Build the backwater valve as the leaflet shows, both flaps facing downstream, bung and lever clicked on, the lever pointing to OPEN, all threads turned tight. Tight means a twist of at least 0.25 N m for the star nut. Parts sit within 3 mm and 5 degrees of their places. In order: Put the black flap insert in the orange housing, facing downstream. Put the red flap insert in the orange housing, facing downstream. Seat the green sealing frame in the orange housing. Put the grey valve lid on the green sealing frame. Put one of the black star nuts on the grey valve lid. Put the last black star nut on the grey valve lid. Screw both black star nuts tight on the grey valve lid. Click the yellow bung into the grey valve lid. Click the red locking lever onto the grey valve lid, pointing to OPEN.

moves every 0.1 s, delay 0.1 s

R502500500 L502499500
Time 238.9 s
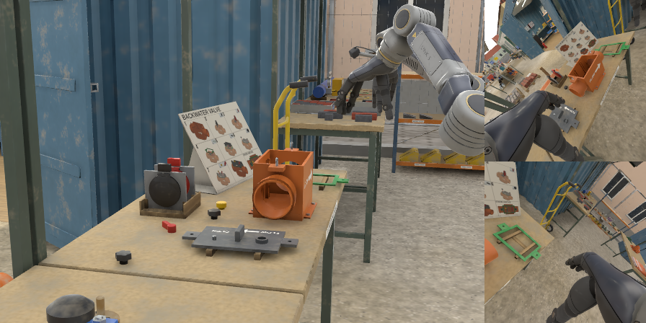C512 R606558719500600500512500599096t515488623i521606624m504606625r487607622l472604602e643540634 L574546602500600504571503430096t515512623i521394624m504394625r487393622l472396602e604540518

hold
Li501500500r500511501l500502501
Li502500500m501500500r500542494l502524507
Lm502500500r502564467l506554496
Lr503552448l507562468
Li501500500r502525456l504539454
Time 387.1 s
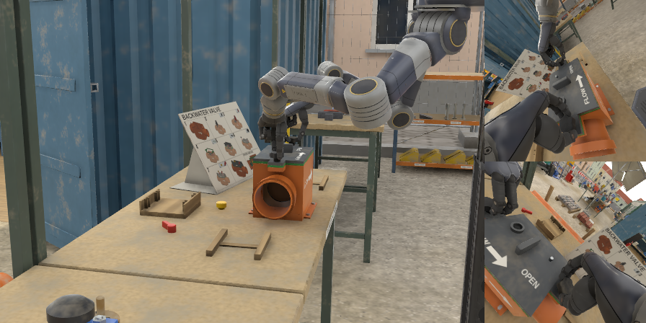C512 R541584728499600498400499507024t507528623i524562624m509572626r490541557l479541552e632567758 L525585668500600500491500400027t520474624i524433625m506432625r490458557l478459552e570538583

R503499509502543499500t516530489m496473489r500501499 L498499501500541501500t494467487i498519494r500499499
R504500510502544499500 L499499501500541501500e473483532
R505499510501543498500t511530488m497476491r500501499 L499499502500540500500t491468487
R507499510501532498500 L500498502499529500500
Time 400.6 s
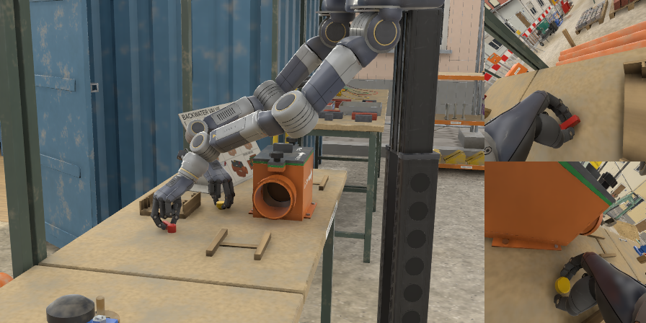C512 R484630699500600500560500420034t515522624i523571625m506571625r490540566l478539559e525555758 L449631649500600500586500551014t515468625i523439626m506438626r490460566l479461560e534551623

Rt500504500i500496500m500495500 Lt500499500i500501500m500506500
Rt500504500i500496500 Lt500495498i500503499m500502499
Rt499500500i500496500m500498500 Lt501489497i499505498m499503498r500500498l500500498
Rt500501500i500501500m500499500 Lt501483494i499508497m499504496r500500497l501500497
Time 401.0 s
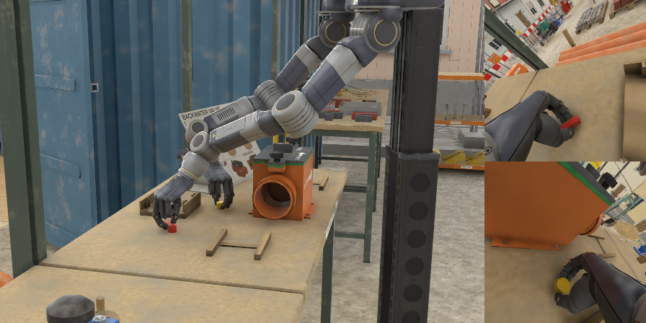C512 R484630699500600500560500420027t515525625i524567625m506567625r490540566l478539559e525555758 L449631649500600500586500551011t515467625i524442626m507441626r490460566l479461560e534550622

Rt500507498i500498499m500497499r500500499 Lm499506497
Rt501513497i499496499m500495498r500500497l501500497 Lt502484495i499509497m500507497r500500497l501499497
Rt501516496i499493498m500493497 Lr500500497
R502498500t501514497r500500497 L501498500i498509497l500500498
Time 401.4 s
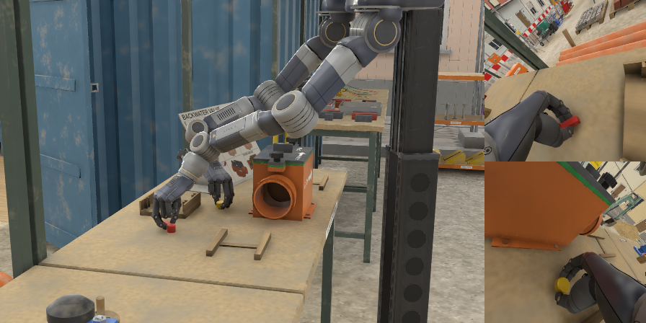C512 R484630699500600500560500420025t515526624i523567625m506567625r490540564l479539558e525555758 L449631649500600500586500551009t515465624i524442626m506440625r490460562l479461556e534551622

R502495500r500500497l501501497 L501496500r500500497l500500498
R501491500m500493498 L501490499
R501486500r500500497 L501485499r500499497l500499498e498494493
R501481500r500500497l500500498 L501481499
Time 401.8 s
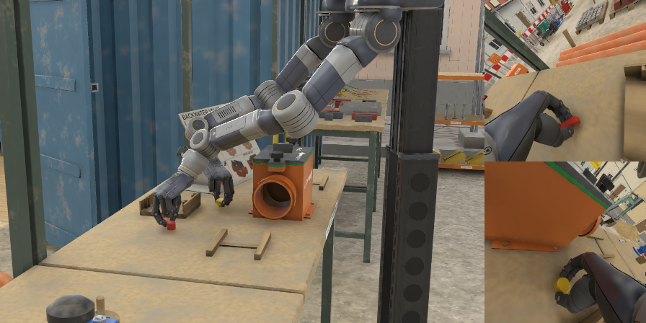C512 R484627699500600500560500420025t515526624i523567625m506566625r490540561l479540555e525555759 L449628649500600500586500551009t515465625i524442626m506441625r490460559l479460554e534550622

R502479500 L501479500
R501483500r500501498l500500498 L502483500r500499498l500499498
R501489500 L502489500
R501494500 L501494500
